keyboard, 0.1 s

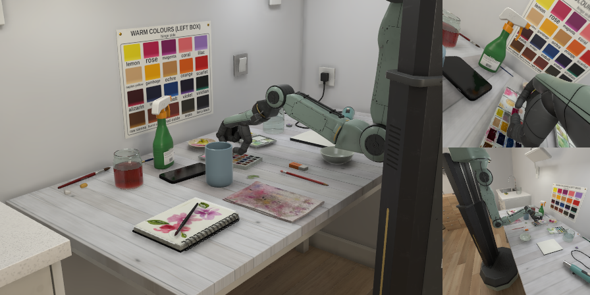R 20 520 1565, -20 98 9, -76 -21 61, 5, tips 22 38 129, 24 72 131, 8 53 80, -13 51 71. Base. Camera 557, -1 31 95, 100 2 0

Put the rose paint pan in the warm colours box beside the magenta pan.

> x5
